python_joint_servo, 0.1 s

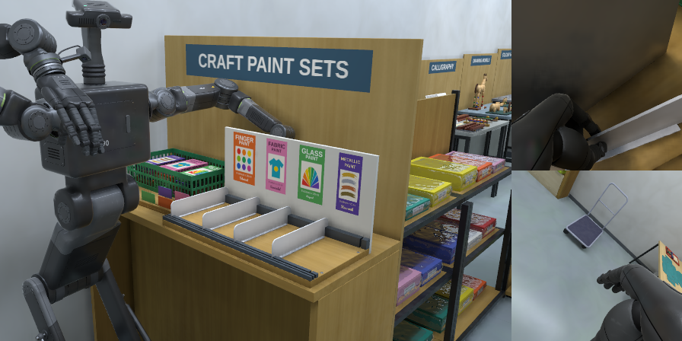R joints 4 122 19 119 107 -62 39, 382 -325 405, 0 0 -100, 100 0 0, 96, tips 15 -12 123, 21 106 124, 4 106 125, -13 107 122, -28 104 102. L joints 20 94 -43 98 105 -68 -96, 283 528 68, 5 40 -92, 11 91 40, 0, tips 15 -40 123, 17 -53 126, 6 -45 63, -10 -41 56, -22 -42 51. Torso joints 375. Base. Camera 1221 -883 613, -57 78 -26, 81 59 2
right.servo_j([0.065, 2.135, 0.323, 2.071, 1.859, -1.074, 0.683])
right.gripper.move(0.096)
right.move_thumb(0.015, -0.012, 0.123)
right.move_index(0.021, 0.106, 0.124)
right.move_middle(0.004, 0.106, 0.125)
right.move_ring(-0.013, 0.107, 0.122)
right.move_little(-0.028, 0.104, 0.102)
left.servo_j([0.350, 1.636, -0.752, 1.712, 1.828, -1.179, -1.682])
left.gripper.move(0.000)
left.move_thumb(0.015, -0.040, 0.123)
left.move_index(0.017, -0.053, 0.126)
left.move_middle(0.006, -0.045, 0.063)
left.move_ring(-0.010, -0.041, 0.056)
left.move_little(-0.022, -0.042, 0.051)
torso.move(0.375)
base.move(0.000, 0.000, 0.000)

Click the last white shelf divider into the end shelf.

right.servo_j([0.066, 2.134, 0.323, 2.071, 1.858, -1.074, 0.682])
left.servo_j([0.351, 1.637, -0.751, 1.717, 1.828, -1.181, -1.678])
left.move_thumb(0.018, -0.058, 0.116)
left.move_index(0.021, -0.031, 0.114)
left.move_ring(-0.011, -0.043, 0.055)
